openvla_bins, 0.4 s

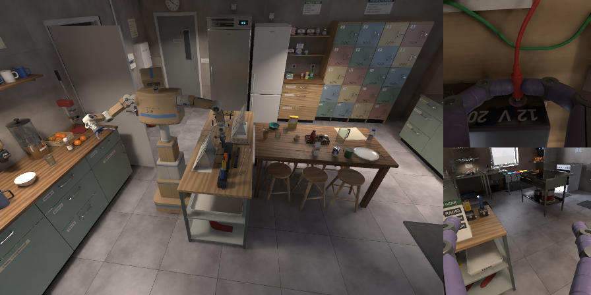R -969 -113 1724, 84 36 -41, -54 59 -60, 126, tips 0 -74 146, 0 74 147. L 24 -7 2252, 11 82 56, 14 -57 81, 5, tips 0 11 128, 0 -10 129. Base. Camera 1324, -2 -82 -58

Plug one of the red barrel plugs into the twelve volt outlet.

127 128 128 128 128 128 255 128 128 128 128 128 128 131 128 127 128 128 128 0 128 128 128 128 128 128 128 128 128
